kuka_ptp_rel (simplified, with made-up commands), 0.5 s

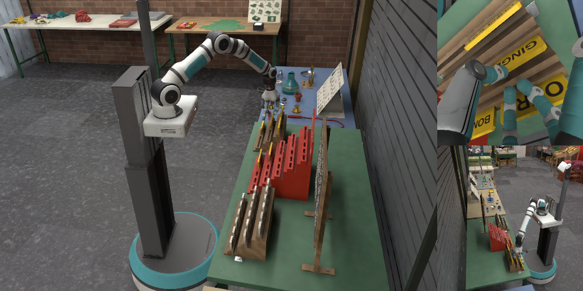R joints -42 53 77 -6 46 51, 562 427 156, 10 -2 -99, 99 -8 10, 19, tips 0 -18 146, 113 -37 129, 11 14 147, -11 14 147, -113 -36 129. Torso joints 796. Base. Camera 569 -1501 1144, -15 83 -54, 99 15 -5

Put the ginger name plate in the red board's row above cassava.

PTP_REL {A1 -0.28, A2 3.83, A3 -1.70, A4 -0.28, A5 -2.09, A6 0.64}
